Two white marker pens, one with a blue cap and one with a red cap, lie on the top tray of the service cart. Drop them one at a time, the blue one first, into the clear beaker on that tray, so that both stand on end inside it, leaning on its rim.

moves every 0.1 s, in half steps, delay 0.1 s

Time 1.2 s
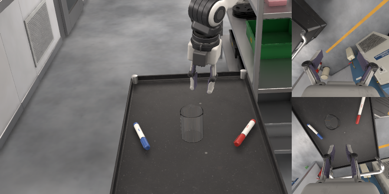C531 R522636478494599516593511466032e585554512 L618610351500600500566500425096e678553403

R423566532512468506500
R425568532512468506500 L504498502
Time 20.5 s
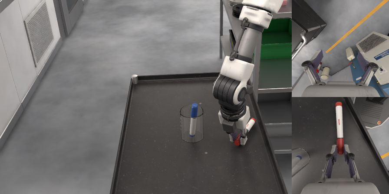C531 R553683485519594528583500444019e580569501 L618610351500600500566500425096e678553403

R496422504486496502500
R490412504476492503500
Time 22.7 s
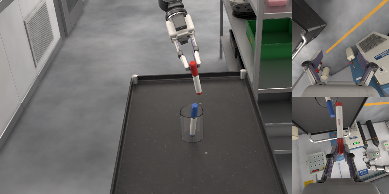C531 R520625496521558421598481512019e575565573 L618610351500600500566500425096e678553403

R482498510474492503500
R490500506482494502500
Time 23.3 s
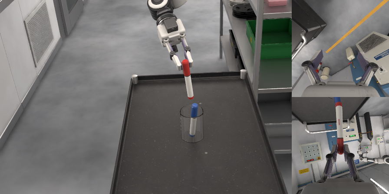C531 R517625497524546415597486519019e572571573 L618610351500600500566500425096e678553403

hold
hold
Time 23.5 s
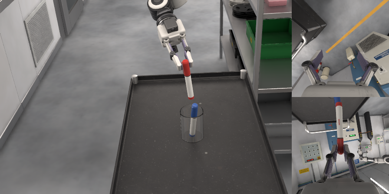C531 R517626497524546414597485519019e572571573 L618610351500600500566500425096e678553403

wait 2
R506496498
hold
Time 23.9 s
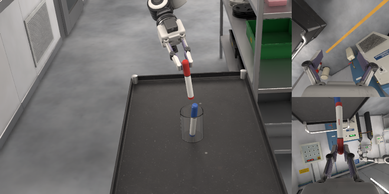C531 R517626497524546414597485519019e572571573 L618610351500600500566500425096e678553403

hold
hold
R504508502
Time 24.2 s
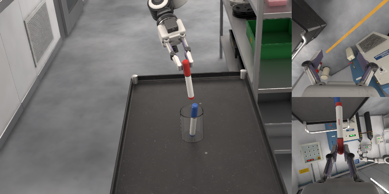C531 R517625497524546414597485519019e572571573 L618610351500600500566500425096e678553403

R504522504
R500544508
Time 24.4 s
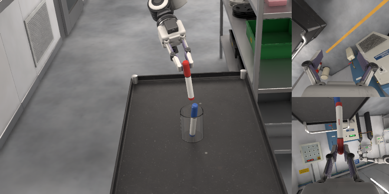C531 R517628497524546414597485519019e571572573 L618610351500600500566500425096e678553403

R496564512500498502500
R496572512
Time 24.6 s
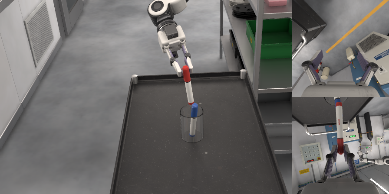C531 R516634498524546415597486520019e569575572 L618609351500600500566500425096e678553403

R498572510
R500564510
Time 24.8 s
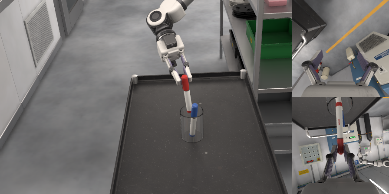C531 R515642500525546415597486520019e567578570 L618610351500600500566500425096e678553403

R502556508
R506548508
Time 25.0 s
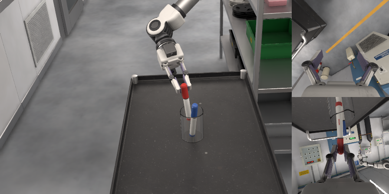C531 R515649500524546415597486520019e566581569 L618610351500600500566500425096e678553403

R506542508
R506536508
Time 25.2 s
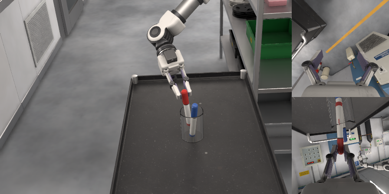C531 R515654501524546415597486520019e565584568 L618610351500600500566500425096e678553403

R506528506
R506518502
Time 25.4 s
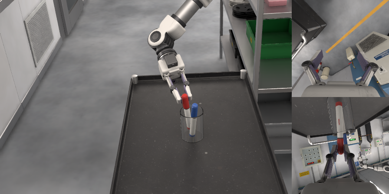C531 R516657502524546415597486520019e564585568 L618610351500600500566500425096e678553403

R506510502502500500500
hold
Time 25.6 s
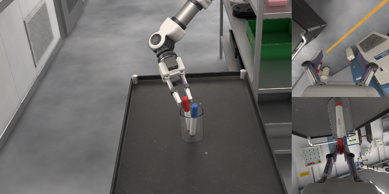C531 R516659502524546415597486520019e564586567 L618610351500600500566500425096e678553403

hold
hold
R504496500500500500515
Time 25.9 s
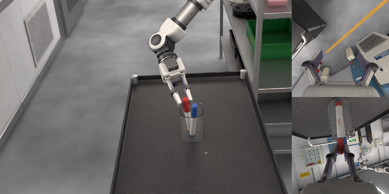C531 R516659502524547415597486520019e564586567 L618610351500600500566500425096e678553403

hold
hold
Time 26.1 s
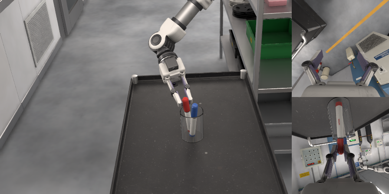C531 R516659502524547415597486520030e564586567 L618610351500600500566500425096e678553403

hold
R502494502
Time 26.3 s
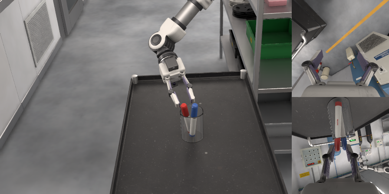C531 R516659502524547415597486520034e564586567 L618610351500600500566500425096e678553403

R502486506
R500472516
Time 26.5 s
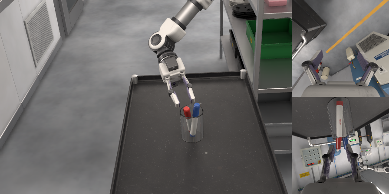C531 R516658502524547415597486520034e564586568 L618610351500600500566500425096e678553403

R497456526
R493442532
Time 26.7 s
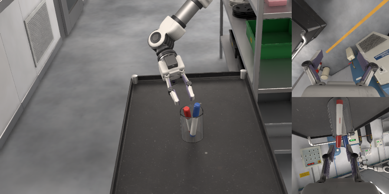C531 R515655504524547415597486520034e565584571 L618610351500600500566500425096e678553403

R493430538
R493424540500500500540
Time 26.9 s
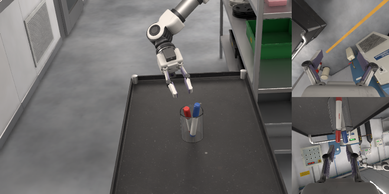C531 R514649508524547415597486520034e567583575 L618609351500600500566500425096e678553403

R493422540500500500540
R493424536500500500540
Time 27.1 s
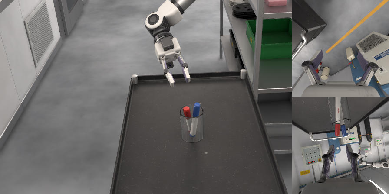C531 R513641512524547415597486519049e570581579 L618609351500600500566500425096e678553403

R495432532500500500535
R497446524
